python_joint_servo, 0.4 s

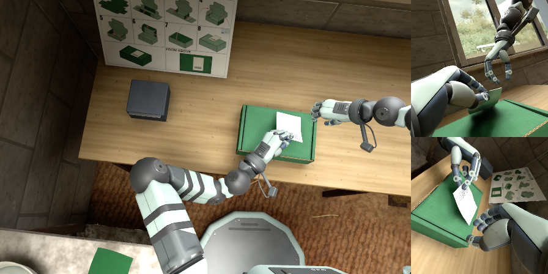R joints 133 -3 -12 98 -48 -15 -52, 516 -116 144, 0 0 -100, 37 93 0, 20, tips 12 23 104, 18 56 105, 3 56 105, -10 56 102. L joints 80 31 41 118 -69 28 -97, 464 -24 136, 40 -77 -50, -70 10 -71, 0, tips 12 -34 104, 14 -44 104, 6 -37 56, -8 -35 50. Torso joints 681. Base. Camera 252 225 1040, 22 -1 -97, 2 -100 1
right.servo_j([2.315, -0.048, -0.211, 1.712, -0.835, -0.259, -0.907])
right.gripper.move(0.020)
right.move_thumb(0.012, 0.023, 0.104)
right.move_index(0.018, 0.056, 0.105)
right.move_middle(0.003, 0.056, 0.105)
right.move_ring(-0.010, 0.056, 0.102)
left.servo_j([1.394, 0.542, 0.714, 2.053, -1.203, 0.494, -1.690])
left.gripper.move(0.000)
left.move_thumb(0.012, -0.034, 0.104)
left.move_index(0.014, -0.044, 0.104)
left.move_middle(0.006, -0.037, 0.056)
left.move_ring(-0.008, -0.035, 0.050)
torso.move(0.681)
base.move(0.000, 0.000, 0.000)

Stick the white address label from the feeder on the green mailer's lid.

right.servo_j([2.312, -0.047, -0.210, 1.710, -0.834, -0.258, -0.906])
right.move_ring(-0.010, 0.057, 0.102)
left.servo_j([1.235, 0.543, 0.759, 1.967, -1.223, 0.405, -1.746])
left.move_thumb(0.013, -0.036, 0.103)
left.move_index(0.014, -0.041, 0.103)
left.move_ring(-0.008, -0.034, 0.049)
